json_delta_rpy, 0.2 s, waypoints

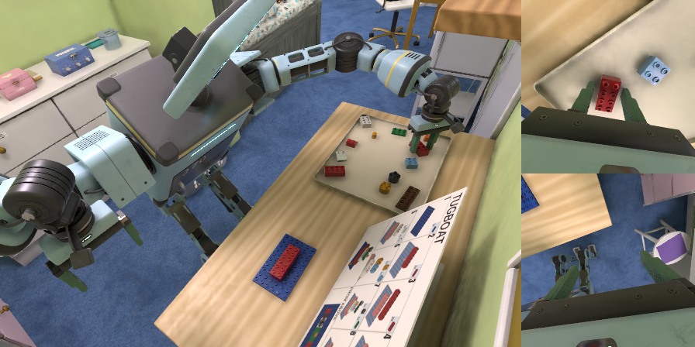R 301 -379 224, 0 0 -100, 0 -100 0, 110. L 597 502 25, 1 -1 -100, -61 -79 0, 48. Base. Camera 743 -357 718, -52 47 -71, 75 66 -11

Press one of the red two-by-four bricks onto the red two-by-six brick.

{"left": {"position": {"x": -0.1, "y": 0.0, "z": 0.0}, "grip": 0.07}, "base": {"forward": -0.2, "left": 0.1, "turn_left": 0.0}}
